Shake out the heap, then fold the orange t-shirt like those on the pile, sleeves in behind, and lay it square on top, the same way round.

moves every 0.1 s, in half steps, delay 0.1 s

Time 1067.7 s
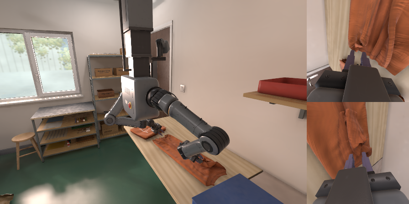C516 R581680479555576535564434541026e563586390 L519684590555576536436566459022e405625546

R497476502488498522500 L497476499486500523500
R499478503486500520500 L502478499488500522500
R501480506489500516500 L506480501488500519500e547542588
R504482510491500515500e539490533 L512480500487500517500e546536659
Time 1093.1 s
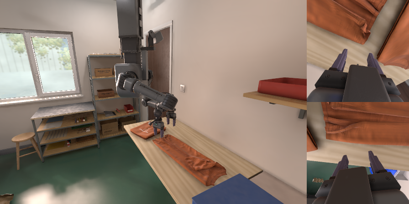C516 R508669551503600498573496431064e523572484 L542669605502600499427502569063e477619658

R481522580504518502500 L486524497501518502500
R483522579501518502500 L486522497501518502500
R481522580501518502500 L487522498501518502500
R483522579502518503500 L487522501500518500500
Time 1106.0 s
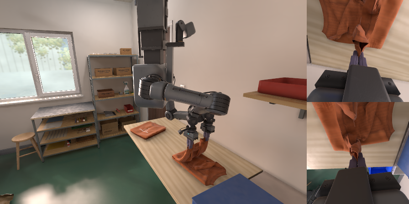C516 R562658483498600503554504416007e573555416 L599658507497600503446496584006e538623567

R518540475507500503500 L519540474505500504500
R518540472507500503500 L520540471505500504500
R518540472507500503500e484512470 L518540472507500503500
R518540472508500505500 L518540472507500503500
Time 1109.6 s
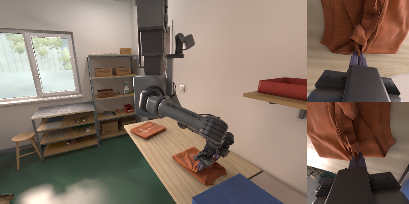C516 R575685464482594529551534421007e560575391 L612685489482594529449466579006e561631539

R500500500
hold
R499502498501500502500 L502502499
R500502496505500504500 L503502498503500501500
R500504493508500505500 L507504496504500502500
R500508488511500507500 L507508493505500504500
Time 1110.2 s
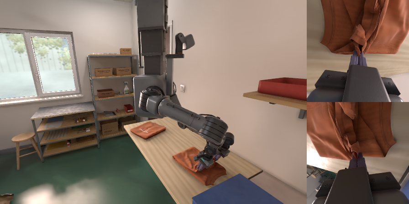C516 R574686463480593530550536421007e560575390 L613686489481594529449465579006e562631538

R501510486512500509500 L510510494508500505500
R501510486512500509500 L511510491508500505500
R502510487514500508500 L511510491507500503500
R502512487514500508500 L509510492507500503500
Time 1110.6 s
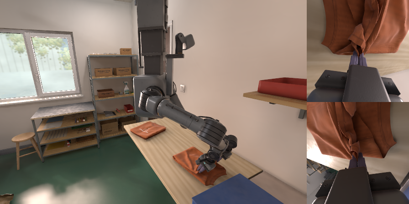C516 R575688461475589538548545425007e557577388 L615688487478592534450460577006e565627533

R504514488512500509500 L510512489508500505500
R506514487512500509500 L510512489509500506500
R508514486512500509500 L513512490511500507500
R508514486512500509500 L510514489514500508500
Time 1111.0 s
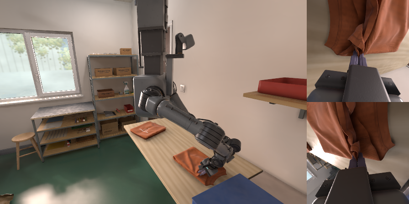C516 R575690458469583547545556430007e556581388 L617690485475588539452453574006e568622525

R507512489511500507500 L507510489511500507500
R505510492509500504500 L504508491508502505500
R502506496 L501506497504500502500
R499504498501500502500 L497502499501500502500
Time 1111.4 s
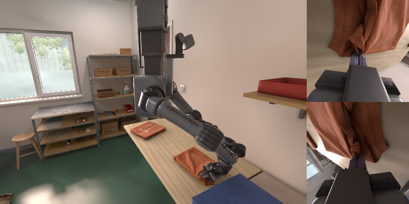C516 R577693455465577554542564435007e556584389 L618693483470583547455445570006e574610513

R500502500
L500500500
hold
hold
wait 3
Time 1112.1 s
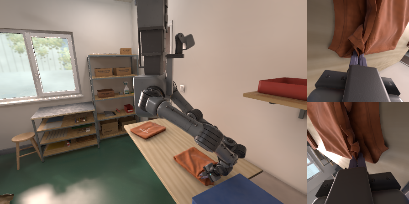C516 R577694455465577554541564436007e556584390 L618693483470583547455444570006e575608512

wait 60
R500500500500500500516 L500500500500500500516
hold
hold
hold
hold
hold
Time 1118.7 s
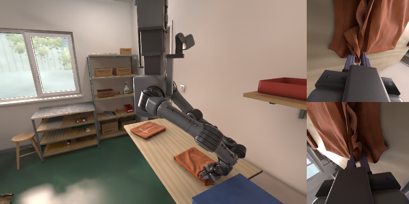C516 R577694455465577554541564435022e556584390 L618693483470583547455444570022e575608512

hold
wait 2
R504500495499500498500 L503500493499500498500
R509500488495500496500 L509500488495500496500
R514500477489500493500 L515500479489500493500
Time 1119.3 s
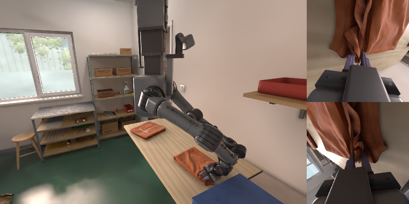C516 R577694455466577553542563435023e556584389 L619693482470584546455445570022e575608512

R517500473482500490500 L518500472485500491500
R517498473481500488500 L517498473485500491500
R515496474481500488500 L516496476484500489500
R514496480481500488500 L512494481484500489500
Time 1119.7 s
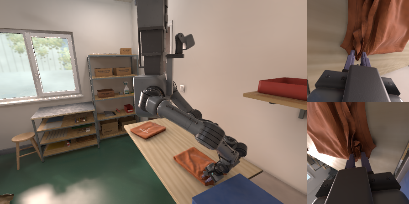C516 R581693449472586543546551428023e556581388 L622693477476590537451456576022e574610513

R507494489481500488500 L507492489485500491500
R505488492484500489500 L506488494485500491500
R504480495485500491500e505472497 L502482496486500492500
R502472499485500491500 L501474497488500491500
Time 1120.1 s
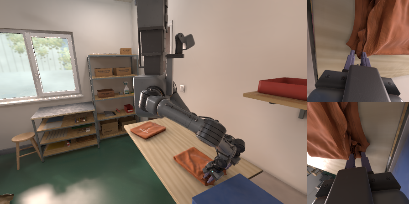C516 R583691446480593531550537422023e556576386 L624690474484595526449470580022e570618519

R502464499485500491500 L502468499488500491500
R500458500485500491500 L498462501489500493500
R498454501485500491500 L497458499489500493500
R499460503489500493500 L498462501490500495500
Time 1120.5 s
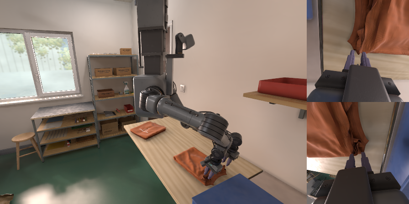C516 R583683446487597520552524418023e557570385 L624682474490598517447480583022e565624526

R499470503492500495500 L497472502492500495500
R498484501494500499500 L497484502496500498500
R500494500
hold
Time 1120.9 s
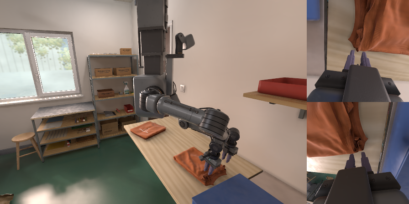C516 R583677447490598515553518417023e558565385 L623677474493599512447486583022e563627530

hold
hold
B496499505
B490495515
B482490527
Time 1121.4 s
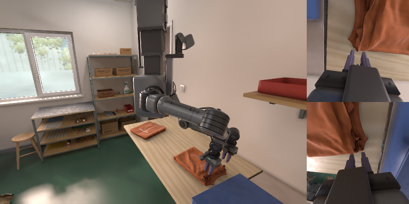C516 R583677447490598515554518418023e558565386 L623677475493599512446486583022e562627530

B474485539
B467481549
B461478559
B456475566
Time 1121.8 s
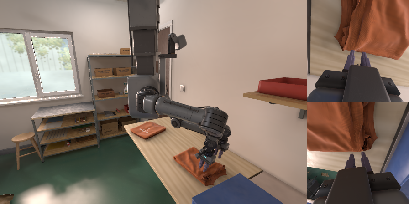C516 R575677455488598513564518425023e559565390 L611677488491599511436486575022e547627534

B453472571
B451471574
B450470576
B451470576
